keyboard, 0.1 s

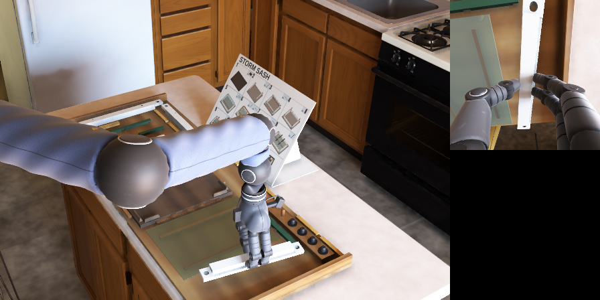R 75 1065 1162, 0 100 0, 38 0 -92, 21, tips 0 -20 176, 15 23 178, -15 23 178. Base. Camera 1150, 0 54 84, 100 -1 0

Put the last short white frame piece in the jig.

> a4 w6 e4 x15
